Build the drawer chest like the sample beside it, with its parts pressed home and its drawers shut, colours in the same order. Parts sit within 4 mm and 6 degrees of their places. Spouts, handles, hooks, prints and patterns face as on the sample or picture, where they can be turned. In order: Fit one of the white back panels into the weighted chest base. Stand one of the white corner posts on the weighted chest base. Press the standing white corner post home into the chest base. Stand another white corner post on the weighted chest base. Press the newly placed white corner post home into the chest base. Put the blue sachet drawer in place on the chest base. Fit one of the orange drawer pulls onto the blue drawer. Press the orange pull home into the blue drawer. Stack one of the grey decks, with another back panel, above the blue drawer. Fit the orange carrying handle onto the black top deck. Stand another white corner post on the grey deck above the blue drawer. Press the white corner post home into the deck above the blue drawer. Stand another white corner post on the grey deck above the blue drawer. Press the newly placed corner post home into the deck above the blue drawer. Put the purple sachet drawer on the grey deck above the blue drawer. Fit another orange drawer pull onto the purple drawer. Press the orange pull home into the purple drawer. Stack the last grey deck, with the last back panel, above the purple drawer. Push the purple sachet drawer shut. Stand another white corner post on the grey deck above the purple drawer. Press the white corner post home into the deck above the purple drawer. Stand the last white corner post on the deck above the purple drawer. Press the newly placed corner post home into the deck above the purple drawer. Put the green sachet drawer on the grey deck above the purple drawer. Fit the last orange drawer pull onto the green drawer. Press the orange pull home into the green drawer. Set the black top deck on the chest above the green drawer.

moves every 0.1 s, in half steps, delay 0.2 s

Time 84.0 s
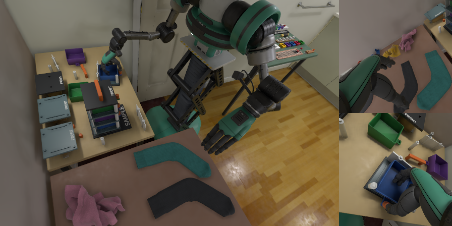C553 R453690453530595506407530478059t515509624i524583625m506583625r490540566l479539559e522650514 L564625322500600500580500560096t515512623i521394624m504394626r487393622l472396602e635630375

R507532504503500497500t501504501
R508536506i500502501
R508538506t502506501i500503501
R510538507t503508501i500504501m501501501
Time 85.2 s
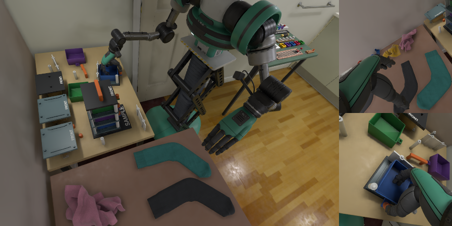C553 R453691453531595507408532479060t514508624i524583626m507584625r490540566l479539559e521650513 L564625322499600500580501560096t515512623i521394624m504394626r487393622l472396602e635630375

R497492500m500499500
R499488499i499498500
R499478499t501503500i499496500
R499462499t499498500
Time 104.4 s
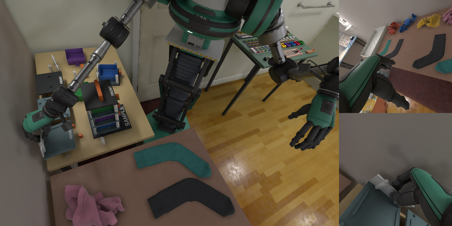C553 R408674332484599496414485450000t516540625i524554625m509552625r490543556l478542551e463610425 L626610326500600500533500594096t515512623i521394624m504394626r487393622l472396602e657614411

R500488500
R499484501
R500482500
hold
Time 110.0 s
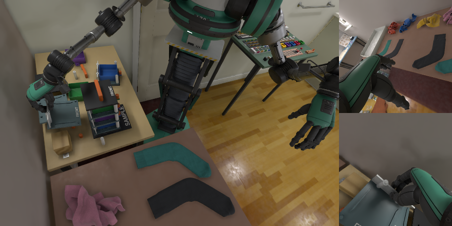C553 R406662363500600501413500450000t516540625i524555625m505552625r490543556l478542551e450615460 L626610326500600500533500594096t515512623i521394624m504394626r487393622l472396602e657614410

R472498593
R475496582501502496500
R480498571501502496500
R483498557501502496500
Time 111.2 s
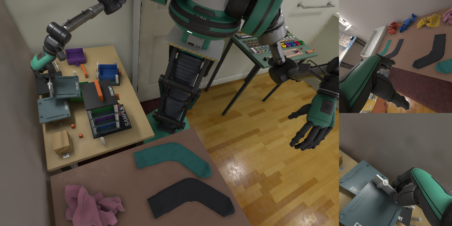C553 R396661395505600502412506452000t516540625i524555625m505552625r490543556l478542551e446607486 L626610326500600500533500594096t515512623i521394624m504394626r487393622l472396602e657614410

Re517524491
Re535548484
Re545556477
R499500501e548554472
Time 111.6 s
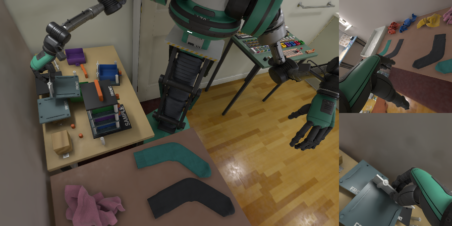C553 R396661395505600502412506452000t516540625i524555625m505552625r490543556l478542551e450612484 L626610326500600500533500594096t515512623i521394624m504394626r487393622l472396602e657614410

Re548550466
R499500501501502501500e549546462
Re548542460
R501498501e534526472
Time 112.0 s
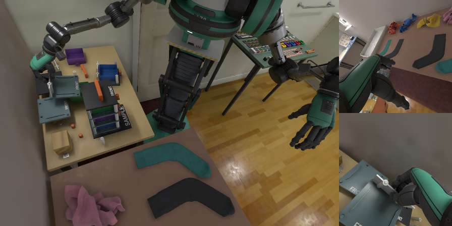C553 R396661395505600502412506452000t516540625i524555625m505552625r490543556l478542551e460623477 L626610326500600500533500594096t515512623i521394624m504394626r487393622l472396602e657614410

hold
hold
hold
Rt500520492i498491497m500492496
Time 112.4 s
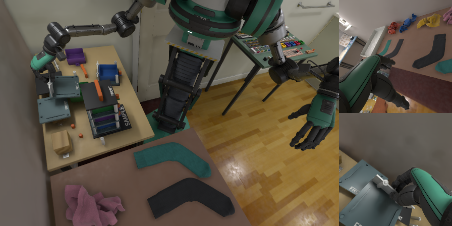C553 R397661395505600502412505453000t516540625i524555625m505552625r490543556l478542551e465626473 L626610326500600500533500594096t515512623i521394624m504394626r487393622l472396602e657614410

hold
hold
hold
hold
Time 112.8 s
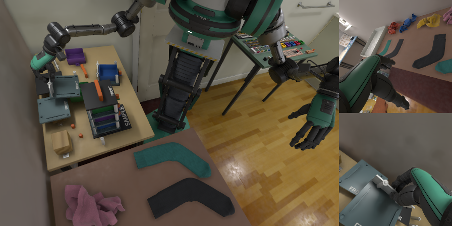C553 R396661395505600502412505453000t516540625i524555626m506552625r490543556l478542551e465626473 L626610326500600500533500594096t515512623i521394624m504394626r487393622l472396602e657614411

R511498514
R525498531500502497500
R541500549
R547502564501504496500
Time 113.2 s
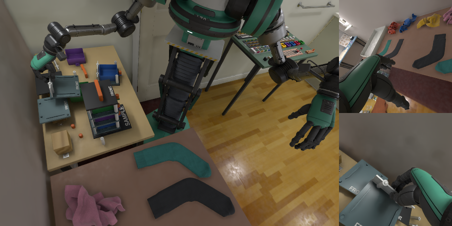C553 R398661397505600503412506453000t516540625i524555626m506552625r490543556l478542551e467627476 L626610326500600500533500594096t515512623i521394624m504394626r487393622l472396602e657614410

R550506578503504494500
R548508585501504493500
R545510590503506492500
R540512593503506492500
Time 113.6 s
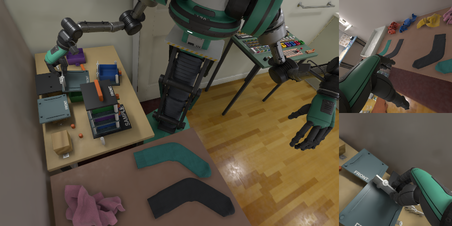C553 R408662412508600503411508456000t516540625i524555626m506552625r490543556l478542551e477629490 L626610326500600500533500594096t515512623i521394624m504394626r487393622l472396602e657614410

R543510593503506492500
R544506592504506493500
R550500586504506493500e561474564
R552496581501506493500e548452579
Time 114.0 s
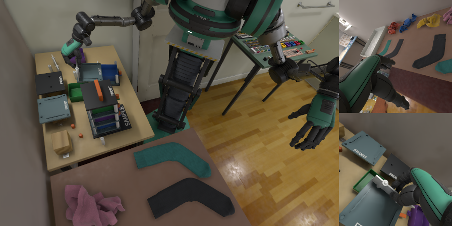C553 R418664432513599504409514460000t516540625i524555626m506552625r490543556l478542551e491626503 L626610326500600500533500594096t515512623i521394624m504394626r487393622l472396602e657614410

R550500566501504493500e531438582
R544510549e527448561
R525524525e523474528
R508534508
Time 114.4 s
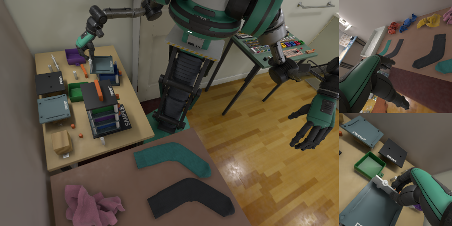C553 R428664448517598504409518464000t516540625i524555626m506552625r490543556l478542551e500615518 L626610326500600500533500594096t515512623i521394624m504394626r487393622l472396602e657614410

R501524501
hold
hold
hold
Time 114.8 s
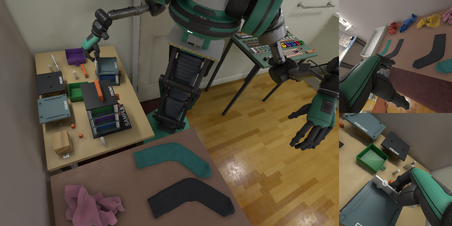C553 R431669450518598504409518464000t516540625i524555626m506552625r490543556l478542551e502615519 L626610326500600500533500594096t515512623i521394624m504394626r487393622l472396602e657614411

hold
hold
hold
hold
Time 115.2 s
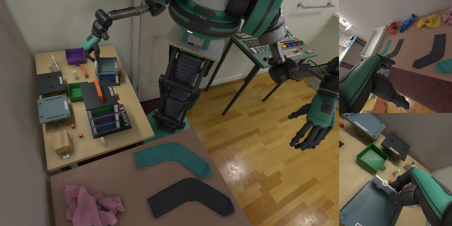C553 R431669450518598505409518464000t516540625i524555626m506552625r490543556l478542551e502615519 L626610326500600500533500594096t515512623i521394624m504394626r487393622l472396602e657614411

hold
R497500500501504496500
R496500499503508494500
R497502500503506494500
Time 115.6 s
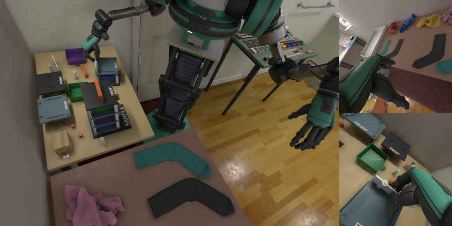C553 R431669450518598505409518464000t516540625i524555626m506552625r490543556l478542551e501615519 L626610326500600500533500594096t515512623i521394624m504394626r487393622l472396602e657614411

R500506500
R500508500
R500510500
R501514501500500503500
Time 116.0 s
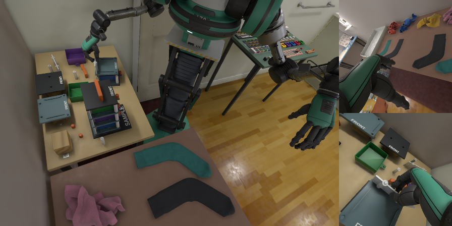C553 R430670450521598505408522467000t516540625i524555626m506552625r490543556l478542551e500616518 L626610326500600500533500594096t515512623i521394624m504394626r487393622l472396602e657614411

R503516500499500504500
R503510500
hold
hold
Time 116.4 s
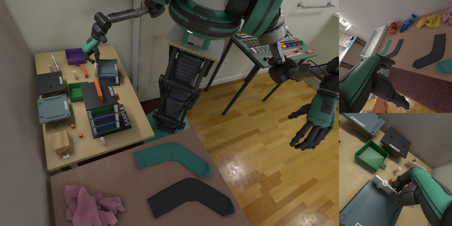C553 R430673450519598505408520467000t516540625i524555625m506552625r490543556l478542551e502616517 L626610326500600500533500594096t515512623i521394624m504394626r487393622l472396602e657614411

hold
R500502500t500511496i499496498m500496498
R500498500t500501500i500501500m500500501
Rt500499500m500501500
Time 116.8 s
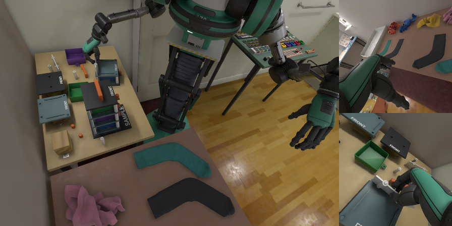C553 R430673450519598505408519467000t516540625i524555625m506552625r490543556l478542551e502616517 L626610326500600500533500594096t515512623i521394624m504394626r487393622l472396602e657614411

Rt500499500i500501500m500501500
Rt500498499i500502500m500502499
Ri500503500m500503500
R500498500t499492500i500508500m500509500r500498503l500499503
